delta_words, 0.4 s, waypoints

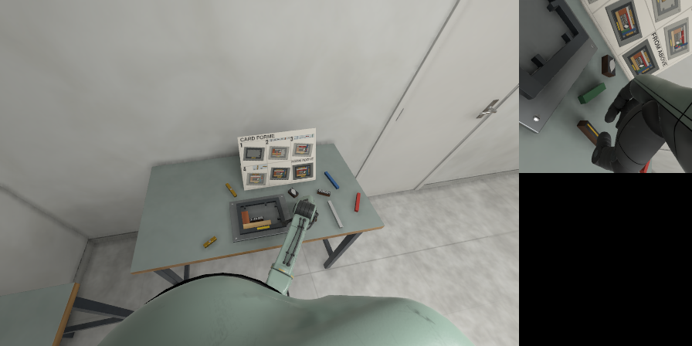R 239 889 472, 42 90 -8, -5 11 99, 9, tips 22 36 128, 24 76 131, 8 52 90, -13 48 80. Base. Head -31 50. Camera 939, 0 77 64, 100 0 0

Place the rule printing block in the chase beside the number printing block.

R right 1 down 30 tipaway 0 close 1t500500499i500500500m500500500r501500500 B500500500
